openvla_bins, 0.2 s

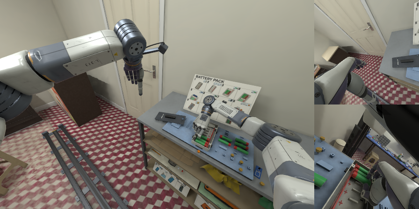R 261 196 642, -12 91 39, -60 24 -76, 6, tips 17 32 107, 18 60 108, 7 45 62, -10 42 56, -22 42 51. L -83 -83 490, 0 81 58, 23 57 -79, 96, tips 15 12 123, 21 -106 124, 4 -106 125, -13 -107 122, -28 -104 102. Base. Camera 559, 0 -81 -58

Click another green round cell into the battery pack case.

128 128 128 128 128 128 0 128 128 128 128 128 128 128 128 128 128 128 128 128 128 128 128 128 128 128 128 128 255 128 128 128 128 128 128 128 128 128 128 128 128 128 128 128 128 128 128
